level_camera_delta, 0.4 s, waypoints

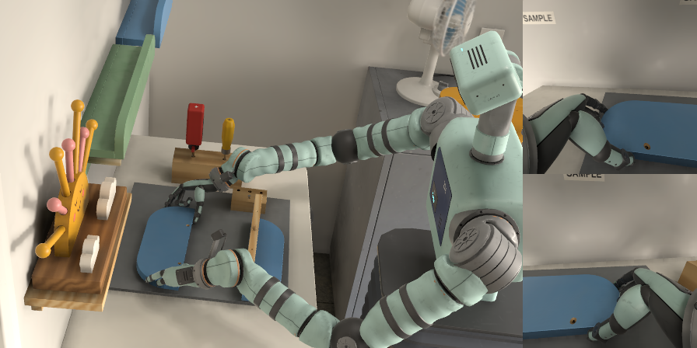R -80 1148 1437, -33 71 -62, -89 0 46, 49, tips 9 -1 104, 10 85 104, 5 37 57. L -89 1148 1208, -29 71 64, 91 0 41, 49, tips 13 2 104, 13 -84 104, 5 -36 63. Base. Camera 1174, 6 57 82, 99 -11 0

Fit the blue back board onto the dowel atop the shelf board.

R502507505499499500483t503517501i504475502m500500500 L503508493501502500482t500498500i504523502m500500500 B500500500
